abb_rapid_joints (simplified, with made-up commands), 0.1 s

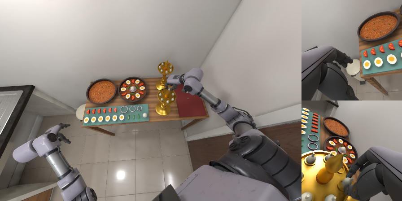R joints -5 46 120 50 -68 -2, 458 -376 1109, 2 2 -100, 91 40 3, 5, tips 15 32 124, 22 59 125, 5 45 63, -12 43 56, -28 40 51. L joints 23 17 89 22 -79 -6, 583 361 1063, -7 -3 -100, -99 11 7, 96, tips 15 12 123, 26 -105 124, 5 -106 125, -16 -106 122, -40 -102 103. Torso joints 653. Base. Camera 210 -35 1744, 35 -24 -90, -57 -82 0
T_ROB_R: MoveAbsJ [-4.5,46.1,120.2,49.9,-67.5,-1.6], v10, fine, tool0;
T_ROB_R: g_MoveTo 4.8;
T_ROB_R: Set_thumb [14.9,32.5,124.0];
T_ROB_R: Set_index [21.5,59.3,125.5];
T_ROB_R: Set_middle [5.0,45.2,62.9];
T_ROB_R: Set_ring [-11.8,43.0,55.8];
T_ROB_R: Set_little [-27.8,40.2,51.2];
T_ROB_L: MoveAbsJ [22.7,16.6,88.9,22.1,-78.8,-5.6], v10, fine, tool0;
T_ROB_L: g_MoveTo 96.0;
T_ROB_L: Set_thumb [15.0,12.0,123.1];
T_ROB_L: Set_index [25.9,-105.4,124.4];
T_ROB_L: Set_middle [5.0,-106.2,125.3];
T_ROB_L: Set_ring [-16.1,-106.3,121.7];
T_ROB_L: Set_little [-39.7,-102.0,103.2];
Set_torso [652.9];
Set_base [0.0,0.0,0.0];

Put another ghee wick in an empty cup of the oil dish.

T_ROB_R: MoveAbsJ [-4.7,44.4,119.0,48.9,-67.2,-3.1], v80, fine, tool0;
T_ROB_R: g_MoveTo 0.0;
T_ROB_R: Set_thumb [18.0,44.3,120.3];
T_ROB_R: Set_index [20.5,48.2,121.4];
T_ROB_R: Set_middle [5.0,44.4,62.9];
T_ROB_R: Set_ring [-11.7,43.1,55.8];
T_ROB_R: Set_little [-27.6,40.3,51.2];
T_ROB_L: Set_thumb [15.0,11.9,123.1];
Set_base [-0.2,0.1,0.0];
